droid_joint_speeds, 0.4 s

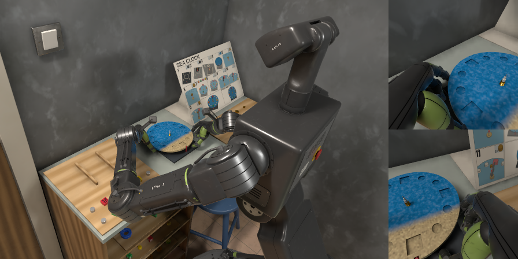R joints 10 42 -43 127 0 -77 112, 423 -156 22, 32 48 -82, 73 -67 -11, 43, tips 15 7 118, 15 86 119, 6 44 75, -10 40 67, -22 39 60. L joints 46 23 -59 79 67 -43 23, 539 -17 26, -19 -52 -83, -91 40 -4, 64, tips 15 6 124, 16 -101 124, 6 -44 74, -10 -41 66, -22 -39 59. Torso joints 444. Base. Camera -164 679 864, 45 -65 -61, -77 -63 9

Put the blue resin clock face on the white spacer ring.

[-0.06, 0.08, 0.04, 0.04, 0.02, 0.04, 0.02, 0.56, 0.000, 0.000, 0.000, 0.000, 0.000, 0.000, 0.000, 0.000, 0.000, 0.000, 0.000, 0.000, 0.000, 0.000, 0.000, 0.00, 0.03, 0.02, -0.03, 0.07, 0.00, -0.09, 0.34, 0.000, 0.000, 0.000, -0.004, 0.003, 0.002, 0.000, 0.000, 0.000, 0.000, 0.000, 0.000, 0.000, 0.000, 0.000, 0.000, 0.000, 0.000, 0.000]
